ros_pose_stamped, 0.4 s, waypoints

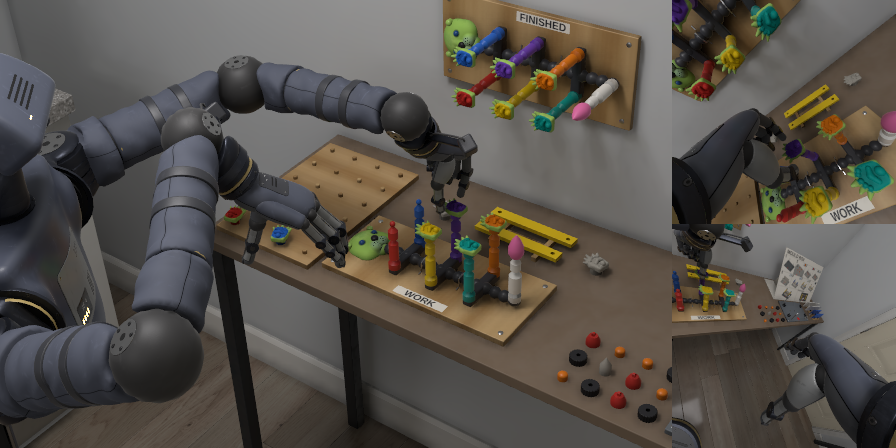R 433 -89 324, 0 0 -100, 100 0 0, 96, tips 15 -12 123, 21 106 124, 4 106 125, -13 107 122, -28 104 102. L 687 252 150, -2 -3 -100, -67 -74 4, 27, tips 15 -18 124, 15 -75 125, 6 -44 70, -10 -41 62, -22 -40 56. Base. Camera 485 -1261 1205, 0 81 -58, 100 -5 -7
right_pose: {position: {x: 0.4332, y: -0.0891, z: 0.3241}, orientation: {x: -0.707, y: -0.707, z: 0.000, w: 0.001}}
right_gripper: {position: 0.0960}
right_thumb: {thumb_x: 0.0149, thumb_y: -0.0120, thumb_z: 0.1231}
right_index: {index_x: 0.0211, index_y: 0.1056, index_z: 0.1242}
right_middle: {middle_x: 0.0039, middle_y: 0.1063, middle_z: 0.1253}
right_ring: {ring_x: -0.0126, ring_y: 0.1067, ring_z: 0.1216}
right_little: {little_x: -0.0282, little_y: 0.1044, little_z: 0.1022}
left_pose: {position: {x: 0.6869, y: 0.2522, z: 0.1505}, orientation: {x: 0.934, y: -0.358, z: -0.005, w: 0.018}}
left_gripper: {position: 0.0269}
left_thumb: {thumb_x: 0.0145, thumb_y: -0.0179, thumb_z: 0.1241}
left_index: {index_x: 0.0151, index_y: -0.0755, index_z: 0.1251}
left_middle: {middle_x: 0.0062, middle_y: -0.0441, middle_z: 0.0698}
left_ring: {ring_x: -0.0096, ring_y: -0.0408, ring_z: 0.0622}
left_little: {little_x: -0.0215, little_y: -0.0395, little_z: 0.0561}
base: {forward: 0.0000, left: 0.0000, turn_left: 0.000}

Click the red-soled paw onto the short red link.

right_pose: {position: {x: 0.4325, y: -0.0882, z: 0.3243}, orientation: {x: -0.707, y: -0.707, z: 0.000, w: 0.000}}
left_pose: {position: {x: 0.5555, y: 0.3161, z: 0.1614}, orientation: {x: 0.833, y: -0.553, z: -0.005, w: 0.012}}
left_gripper: {position: 0.0273}
left_thumb: {thumb_x: 0.0146, thumb_y: -0.0176, thumb_z: 0.1241}
left_index: {index_x: 0.0146, index_y: -0.0753, index_z: 0.1251}
left_middle: {middle_x: 0.0062, middle_y: -0.0431, middle_z: 0.0738}
left_ring: {ring_x: -0.0096, ring_y: -0.0398, ring_z: 0.0657}
left_little: {little_x: -0.0208, little_y: -0.0394, little_z: 0.0596}
